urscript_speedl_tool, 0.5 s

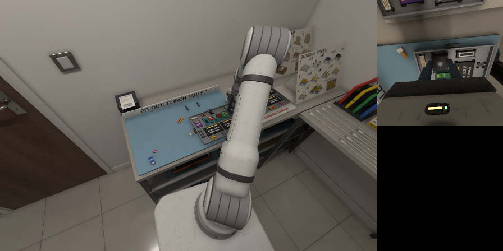R 260 651 645, 0 100 0, 41 0 -91, 39. Base. Head -17 52. Camera 697, 0 78 62, 100 0 0

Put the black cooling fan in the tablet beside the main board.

speedl(in_tool([-0.002, -0.001, 0.026, 0.00, 0.00, 0.00]), a=5)
rq_move(178)
set_base([0.000, 0.000, 0.000])
set_head([0.00, 0.00])
